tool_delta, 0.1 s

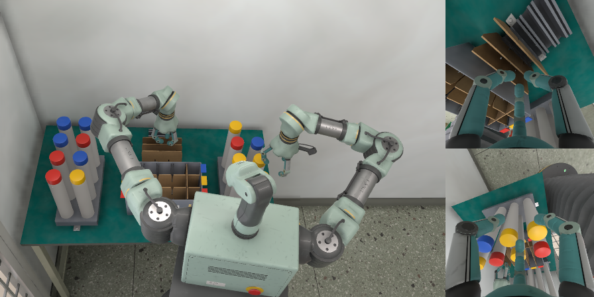R 335 1183 824, 0 100 0, -70 0 -71, 58, tips 0 -37 147, 32 18 147, -32 19 147. L -61 1365 1030, 0 100 -1, 18 1 98, 19, tips 0 17 146, 15 -9 146, -15 -9 146. Base. Camera 2264, 10 80 59, 99 -12 0

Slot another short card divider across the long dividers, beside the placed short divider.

R500500500500500500501t500500500i500500500m501500500 L521526503499500473501t500501500i500500500m500500500 B500500500
